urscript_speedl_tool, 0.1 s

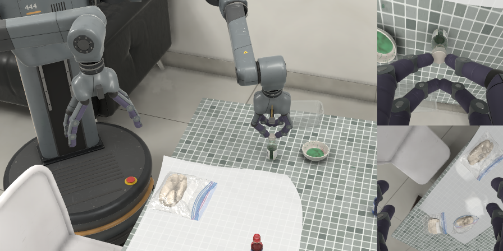R -281 966 1279, 0 100 0, 93 0 37, 151, tips 22 -87 176, 22 87 176, -22 87 176, -22 -87 176. L 186 1219 1564, 4 97 24, -99 0 14, 15, tips 22 15 175, 22 -19 175, -22 -6 175, -22 6 175. Camera 1325, -4 61 79, 100 6 0

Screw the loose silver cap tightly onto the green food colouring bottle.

speedl(in_tool([0.000, 0.000, 0.000, 0.00, 0.00, 0.00]), a=5) # right
rq_move(0) # right
set_thumb([0.000, 0.000, 0.000]) # right
set_index([0.000, 0.000, 0.000]) # right
set_middle([0.000, 0.000, 0.000]) # right
set_ring([0.000, 0.000, 0.000]) # right
speedl(in_tool([0.000, 0.000, 0.000, 0.00, 0.00, 0.00]), a=5) # left
rq_move(252) # left
set_thumb([0.000, 0.130, 0.050]) # left
set_index([0.000, -0.190, 0.080]) # left
set_middle([0.000, -0.180, 0.100]) # left
set_ring([0.000, 0.180, 0.100]) # left
